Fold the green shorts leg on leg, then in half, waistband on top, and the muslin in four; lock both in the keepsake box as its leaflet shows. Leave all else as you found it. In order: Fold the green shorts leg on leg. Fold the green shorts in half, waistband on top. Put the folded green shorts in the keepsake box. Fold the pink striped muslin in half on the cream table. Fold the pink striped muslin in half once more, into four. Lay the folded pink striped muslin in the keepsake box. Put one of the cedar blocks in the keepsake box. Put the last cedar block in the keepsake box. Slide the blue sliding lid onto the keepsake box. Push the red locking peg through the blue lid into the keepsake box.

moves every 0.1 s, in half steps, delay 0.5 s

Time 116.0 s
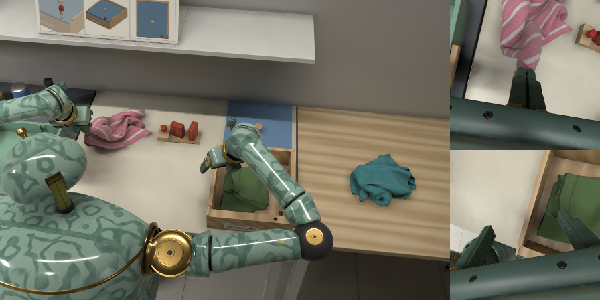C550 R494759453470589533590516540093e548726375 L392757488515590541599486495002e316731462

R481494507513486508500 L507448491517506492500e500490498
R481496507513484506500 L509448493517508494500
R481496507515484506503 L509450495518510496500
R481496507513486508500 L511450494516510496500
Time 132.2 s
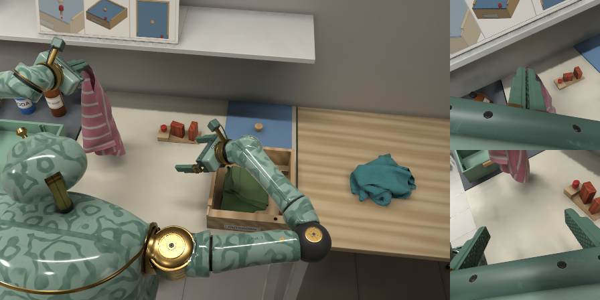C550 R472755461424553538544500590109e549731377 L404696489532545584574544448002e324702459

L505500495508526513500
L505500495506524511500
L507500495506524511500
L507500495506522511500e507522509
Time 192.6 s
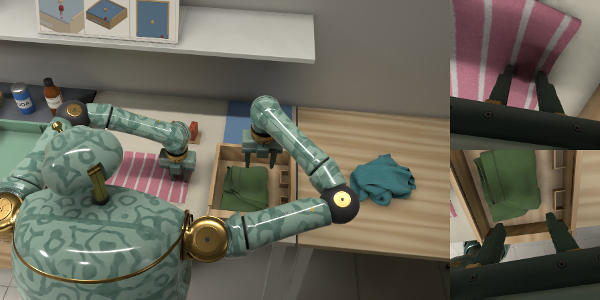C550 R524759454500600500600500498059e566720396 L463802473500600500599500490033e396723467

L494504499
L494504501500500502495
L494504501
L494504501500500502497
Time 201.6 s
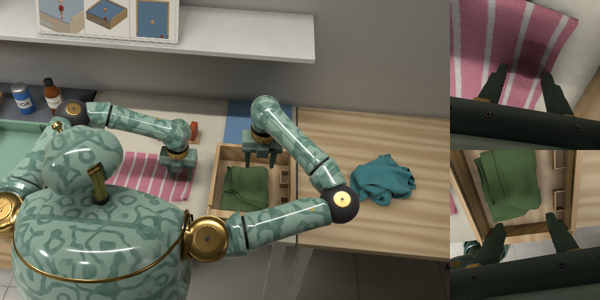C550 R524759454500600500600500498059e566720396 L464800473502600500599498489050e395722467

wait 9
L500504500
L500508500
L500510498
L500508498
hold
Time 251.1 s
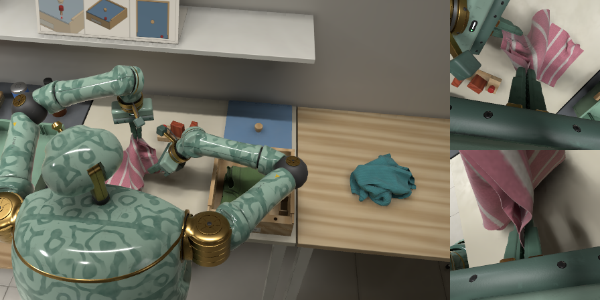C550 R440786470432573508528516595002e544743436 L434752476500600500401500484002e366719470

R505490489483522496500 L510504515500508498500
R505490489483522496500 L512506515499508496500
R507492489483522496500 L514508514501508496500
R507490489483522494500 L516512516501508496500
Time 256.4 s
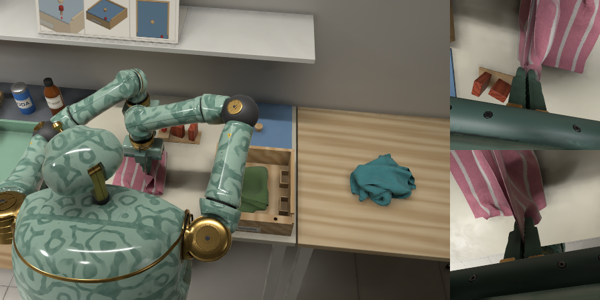C550 R439778462500600500599500489002e508699448 L440772495518598497402519510002e371748471

R466532498498500486500 L458540505499500492500
R470532500498498488500 L465542507501500492500
R474532499498498488500e452536504 L469542506501498492500
R477530497499498490500e463542507 L474540505501498492500
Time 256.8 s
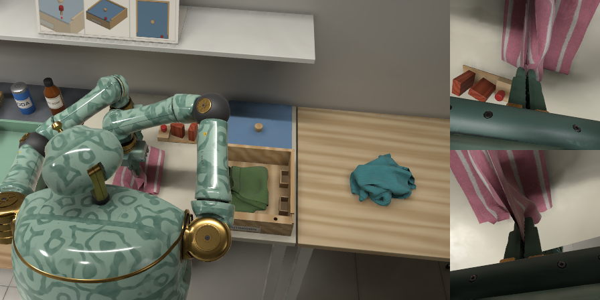C550 R430784463513599498599487489002e491700451 L429779496525597497404525511002e360756468

R479528497501500490500e469548508 L478540505501500492500
R483528496501500492500e475546507 L482540504501500494500
R500500500500500500500e500500500 L500498500500500500500
R506488499 L500498500
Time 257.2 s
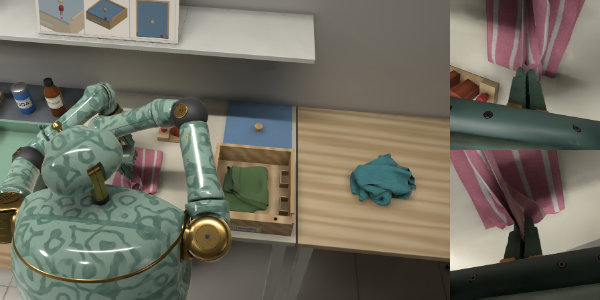C550 R424791464523597497597477489002e477705452 L421787497531595496406531511002e353767462

hold
hold
hold
hold
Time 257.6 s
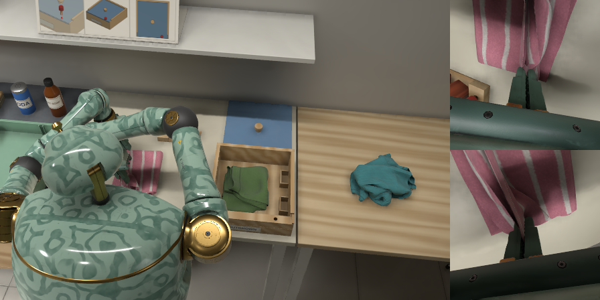C550 R420796464529596496595471489002e470714454 L418792498535594495407535510002e350773458

hold
Le488486504
Le471464510
Le459444513
L498498500502500500500e458436516
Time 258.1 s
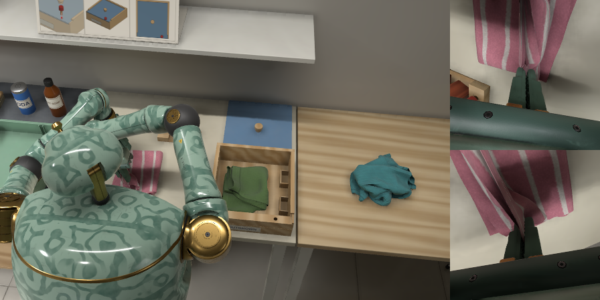C550 R421795465528596497595472489002e472712453 L418792497535594495407535510002e350773458

Le462432515
Le469432512
Le475430509
Le479428509
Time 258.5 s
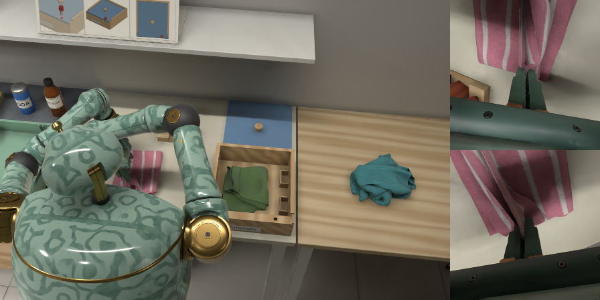C550 R421794465528596497595472489002e472712453 L419792497535594495407535510002e348769459

Le485426508
L496500503e489426508
Le495426505
Le501426504
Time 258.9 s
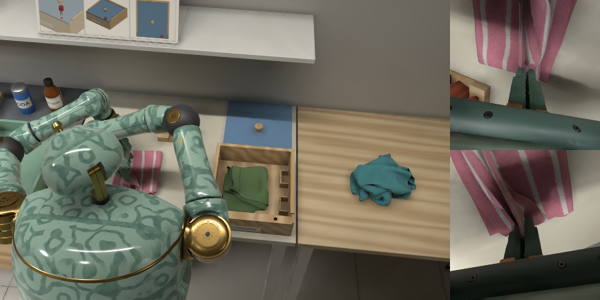C550 R421794465528596497595472489002e472712453 L419792497535594495407535510002e340756463

Le506428501
L496498501e504448499
hold
hold
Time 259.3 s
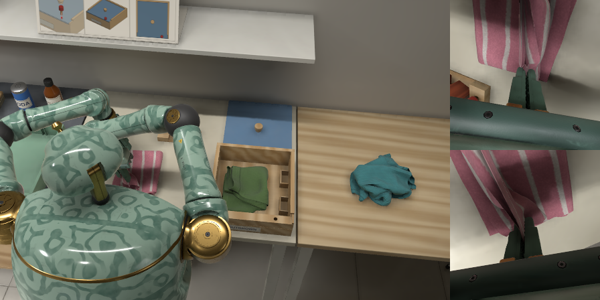C550 R421795465528596497595472489002e471712453 L419792497535594495407535510002e337741464

hold
hold
R507490493501498504500 L508488501503500504500
R515480492501498510500 L518474500503500506500
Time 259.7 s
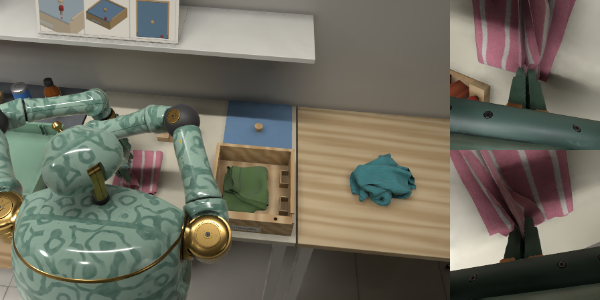C550 R421795465528596497595472489002e471712453 L418792497535593495407535510002e338727465

R523472491502498512500 L528466498503498508500
R527470490502498512500 L530464498503498510500
R527470488502498514500 L532462498503498510500
R531470488500500516500 L536460497503498510500
R533468488500500516500 L540460497503498510500
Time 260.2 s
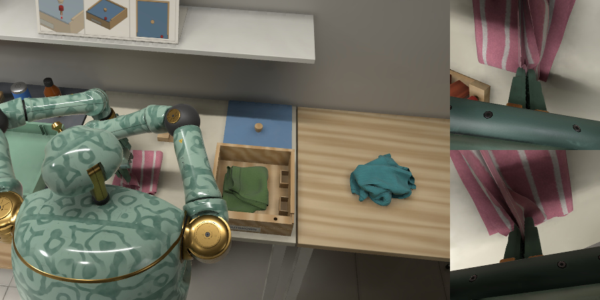C550 R422794465527596497596473489002e473711453 L419791497535594495407535511002e339726465

R535468489502498518500 L542460496506498511500
R537468489502498518500 L546458498505498509500e559456500
R537466489502498518500 L548458498503498510500e562458498
R537470489500498518500 L550462495501498510500
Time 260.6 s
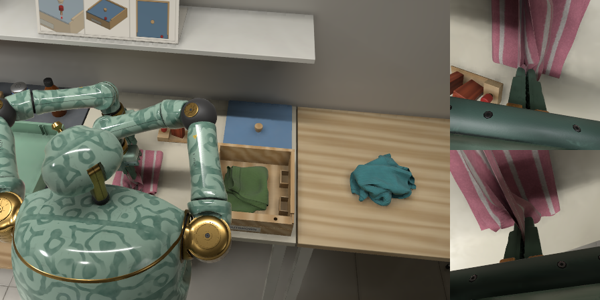C550 R427788464518598499598482489002e484707454 L425784497529596496405529511002e346720467

R539476489500498518500 L550468495503500510500
R539482491502500518500 L552478495503500508500
R539486491502500516500 L550486495
R539490489502498512500 L548490496502498502500
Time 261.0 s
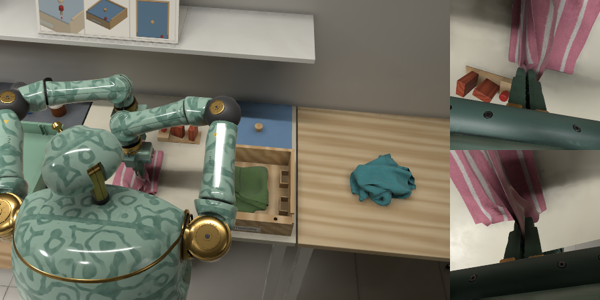C550 R435782463506600500599494489002e500704452 L434776496522598498403522511002e357713468

R537492491501498510500 L546494496502498502500
R535496491501498510500 L544496496
R531498492499500510500 L540496497
R517498494 L524498499502500502500
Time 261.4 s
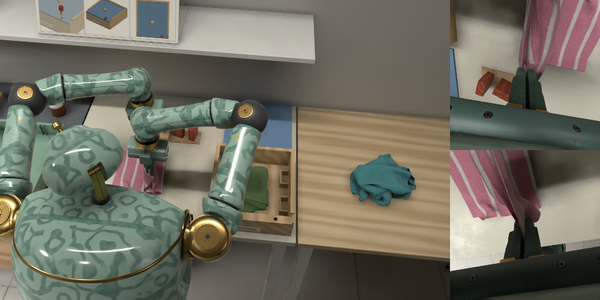C550 R443777462493600501599507489002e516704448 L445769494515599498402515511002e371708468

hold
hold
hold
hold
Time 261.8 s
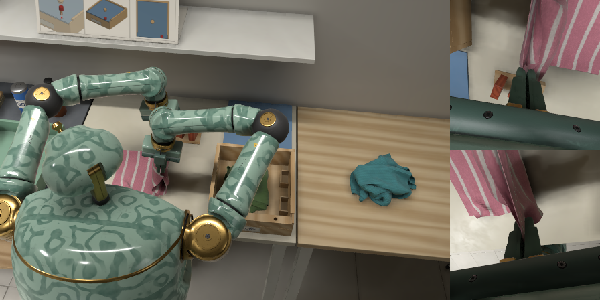C550 R452776461485599502598515490002e529707443 L455768493514599498402514511002e381708467

hold
hold
hold
R488500498501498496500 L482500504e482494500
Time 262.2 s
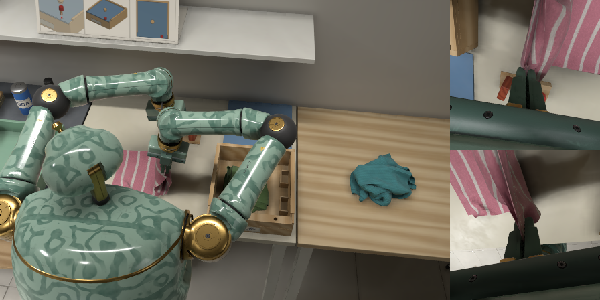C550 R454775460483598501598517489002e533708441 L458768493513599499402513511002e385709466

R475502497501498492500 L467502506502498498500e464490503
R464504499499498490500 L455504508
R462506499499500490500 L453508508
R464510499498500488500 L453512510500500498500
R464512499498498488500 L453516510499500496500
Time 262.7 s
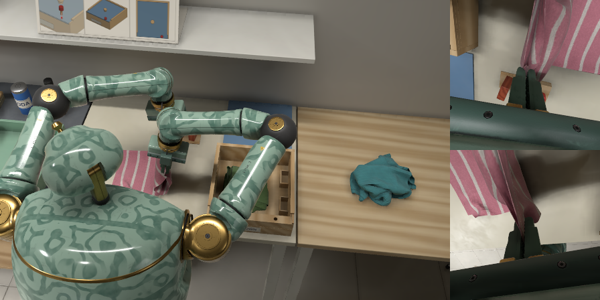C550 R454775460483598501598517489002e533708441 L458768493513599499402513511002e385709466

R464516499500498486500 L453522508501500494500
R464522499500500486500 L453530508501498494500
R464528499498500486500 L455536510501498492500
R466532498498498486500 L455542510501498492500e448526503
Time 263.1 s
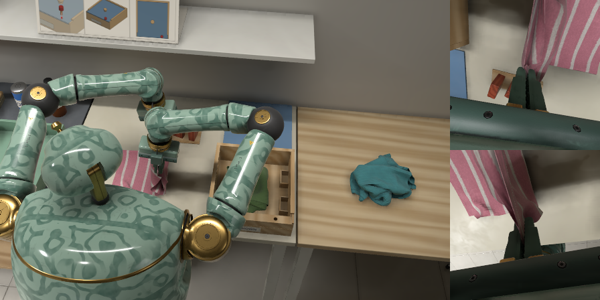C550 R448776461489599501599511489002e523705445 L451769494515599499402515511002e377708467

R466532498498498486500 L455544510501500492500e452524500
R463530497500500486500 L455544510501500494500e451530498
R463530497500500484500 L455542510501498492500e449534497
R463528497498498484500 L455540508501498492500
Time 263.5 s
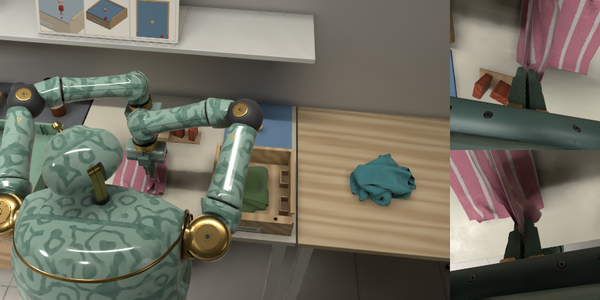C550 R441780462500600500599500489002e510703450 L442774495519598498402519511002e366711469

R465526497498498486500 L457538510503498490500
R467524496498498486500 L459534511503498492500
R469522494498498486500 L461532509501498492500
R469522496500500488500e445526499 L463530509501498492500
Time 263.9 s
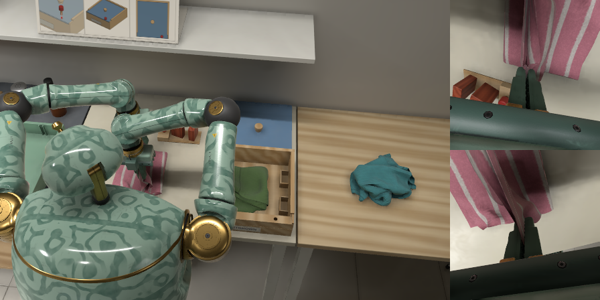C550 R434787463510599499599490489002e496706453 L433783496525597497404525511002e355718469

R471520496499500490500e456530500 L465528509503498494500
R475516495499498490500e466534500 L471524508503498494500
R483508492e478520499 L483514506
Re490508499 L491506507
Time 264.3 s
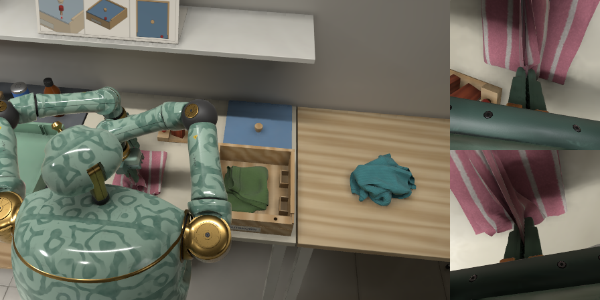C550 R427793464522598497597478490002e481709454 L425791497531595496406532510002e345725467

hold
L497500506502498502500
hold
hold
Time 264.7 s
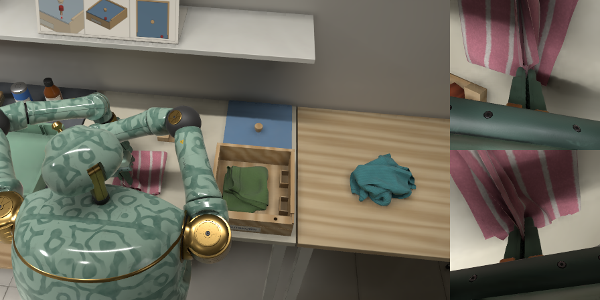C550 R422798464530595496595470490002e472716454 L419796498537593496408537510002e338730465

R489498491500500502500 L491504507
R481500492e494514501 L483506508
R477502491e492520501 L477506509
R479502491501498504513e494520503 L477506509502498502513
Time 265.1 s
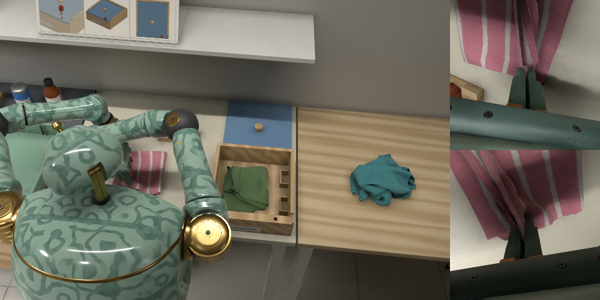C550 R422798464531595497595469490002e471717454 L418797498537593495408538510002e337731465

R485500492 L485506508
R494498497500500502500
hold
R500500498500500500500
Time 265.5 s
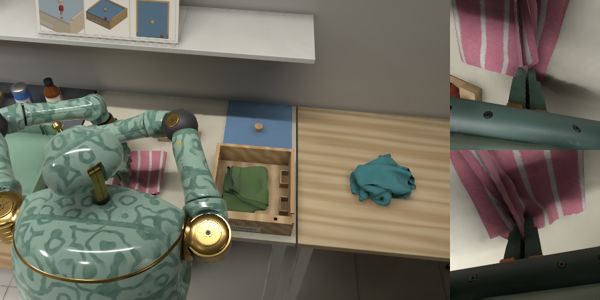C550 R420798464530595497595470489002e470718454 L417797498537593495408537510002e336731464

hold
hold
hold
hold
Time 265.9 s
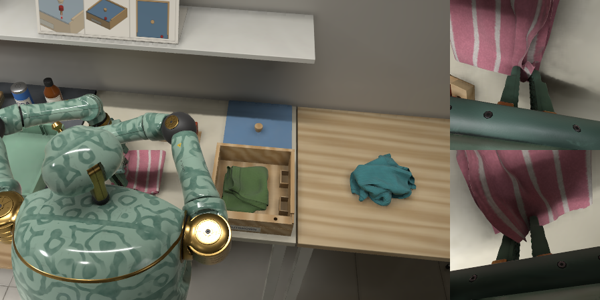C550 R417799463529596497595471490015e469721455 L413799499537593496408537510015e335732463

hold
R500498500
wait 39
R500500498500500500511 L500498498500500500511
hold
hold
hold
hold
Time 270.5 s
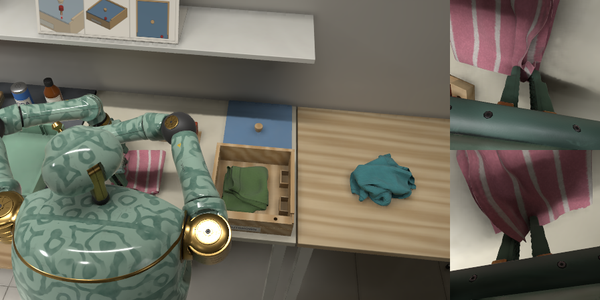C550 R417799463529596497595471490015e469721455 L413798499536593496407537510015e335731463

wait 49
R490494499501500506500 L492496501
R480492501502500512503 L484492502502500500503
R474490501502500516500 L478486503
R474488501502500516500 L476484503500500500504
R472484502502500518500 L474480503498498502500
R468482502503500520503 L472476502499494506500
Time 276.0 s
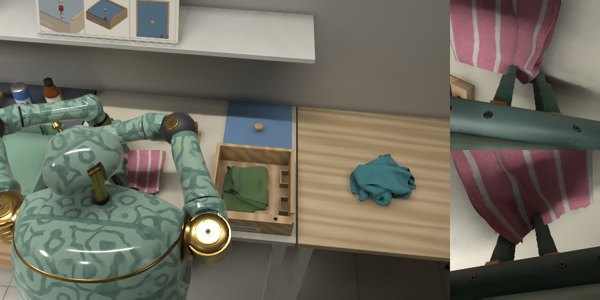C550 R417799463529596497595471490026e469721455 L413798499536593496407537510026e334731463

R466480502503500520500 L470470502500492512500
R466478500503500520500 L470466500498488516503
R468474502503500522500 L470458500498486516500e503452496
R472472502503500522504 L472456500498486516500e503450494
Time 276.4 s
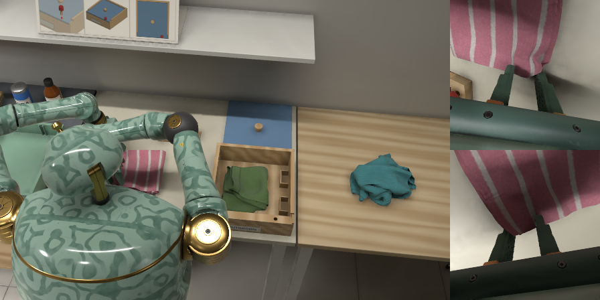C550 R412797464519598498598481490029e470721455 L409796500537593497408537510031e331731462

R484468498502500518500 L476454499498486516500e503458494
R492466497502500514500 L477456497498484514504
R499462496502500512500 L479456497498484512500
R503460494501500510500 L483456494498484512500
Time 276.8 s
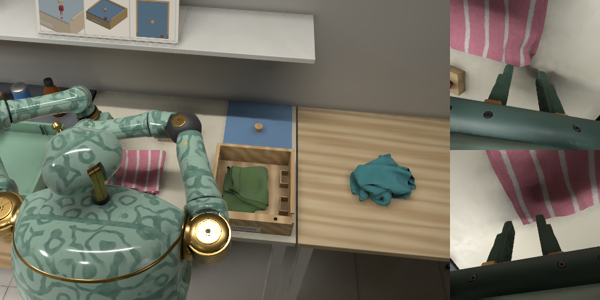C550 R405793464505600499599495489032e473721456 L403790500530595498405530504034e329726460

R509458493501500508500 L487456494499484510500
R511458492501500506504 L489460493499484510500
R513460492501500506500 L489462493499486508500
R515466492501500506500 L493468493499488508503
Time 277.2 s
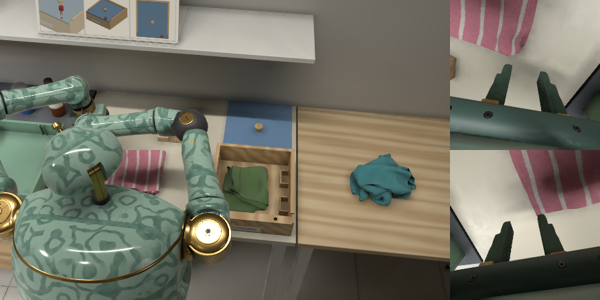C550 R401786465492600501599509489036e477719456 L398781500519598499402519493038e330717459

R511478494 L495480495
hold
hold
hold
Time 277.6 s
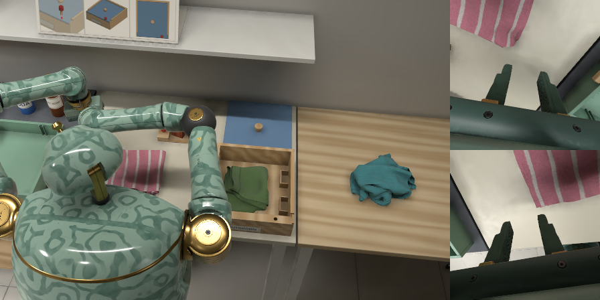C550 R403778463485599502598515489040e483715456 L394773499512599500402512481038e330710457

hold
hold
R516500500500498498500 L526500499500504502500
R536502499500498498503 L552502495501508506503
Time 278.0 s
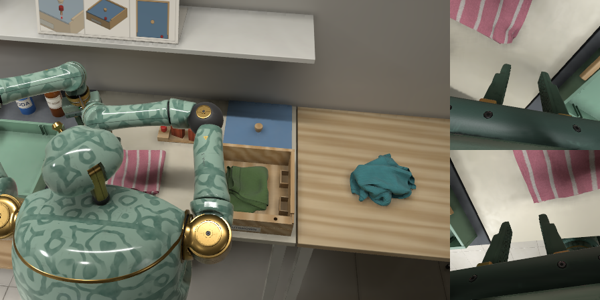C550 R405773462483598502598518489040e487712456 L393768498508600500403508476041e331706456

R551504501499498496500 L572506495501512510500e568484527
R555506501499498494500 L576510494501514510500e574486527
R556510499499496494500 L578514494501514510500
R558514498499496494503e548514500 L580518492501514508500
R563516500499498494500e548514498 L582522493503514508500
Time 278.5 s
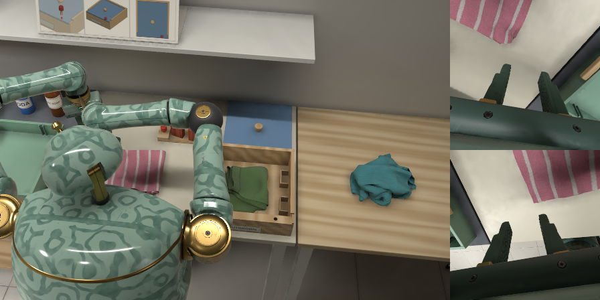C550 R405773462483599502598517490040e487712456 L395768498508600500403508477041e333706457

R563520500499498494500 L582526493503514506504
R558524498499498494500 L578532492501512504500
R556532499499498494503 L576540492500512502500
R552536499499498496500 L568546493500512502500
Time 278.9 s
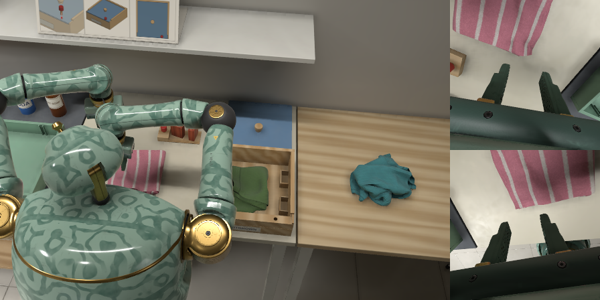C550 R417775463486599502599514492043e496712455 L410771497500600500401500486044e348704463

R548536498499498496500 L562548494500510502500e563530506
R540534497499498496500 L554546493502508502500
R534532498499500496500 L544540494502506500500
R520520499 L526526497500504500503
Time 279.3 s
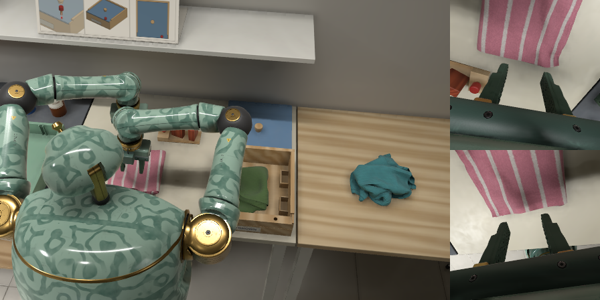C550 R429779463490600501599510494046e507715455 L427776496495600500400495496048e365707467

hold
R500498498
R500498498
hold
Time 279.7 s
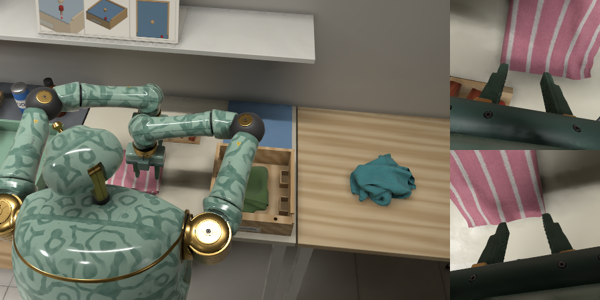C550 R440787463493600501600507495049e515720453 L440786495493600501400493503048e379714469

hold
hold
R500512498 L500512500
R500528498 L502524502
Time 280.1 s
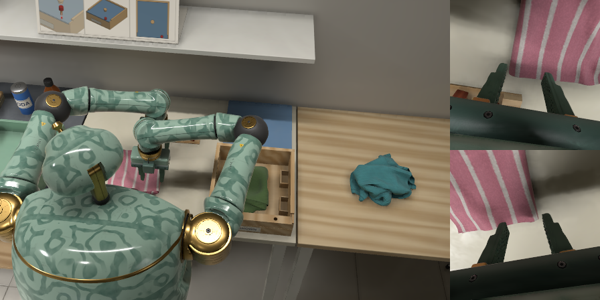C550 R442789463494600500600506495049e517721453 L444790495493600501400493505051e383716469

R500538500 L502534502
R500538500 L501536504
R500538498 L500536502
R500532498 L502528502
R500518500 L502516500
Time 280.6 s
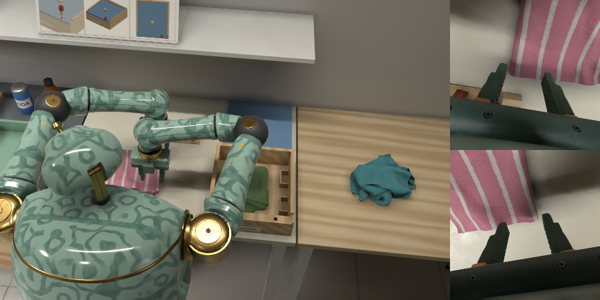C550 R442790463494600500600506495049e517722453 L444791495493600501400493505051e383717469

L500504500
R500500498
hold
L500500500
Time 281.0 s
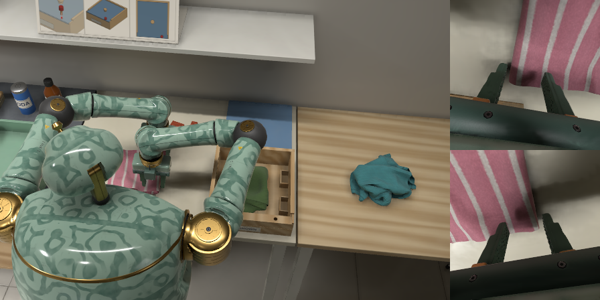C550 R442799463494600500600506494049e516727454 L444798496493600501400493505051e384722470

R500502500 L500502500
R500504500 L500506498
R500504498
hold
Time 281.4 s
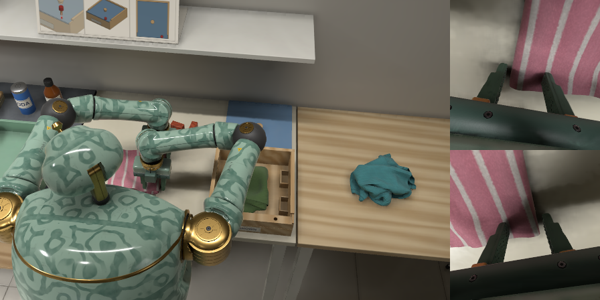C550 R442801463494600500600506495049e516729454 L444800496493600501400493505051e384724470

L500498500
hold
hold
R500502500 L500502498
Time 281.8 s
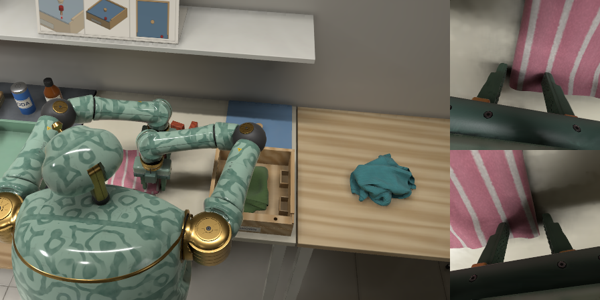C550 R442802463494600500600506495049e516730454 L444801496493600501400493505051e384724470

R500504500 L500504498
hold
hold
hold
R500500498 L500500500
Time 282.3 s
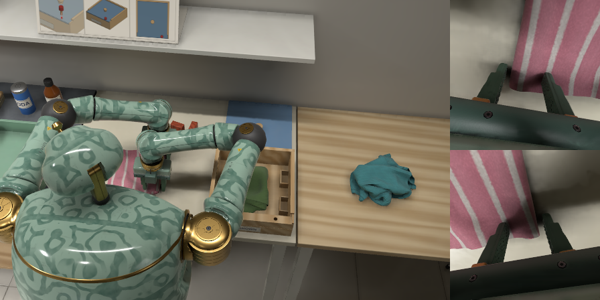C550 R442802463494600500600506495049e516730454 L444802496493600501400493505051e385725470

R500502498 L500502500
hold
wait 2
R500502500
R500504500
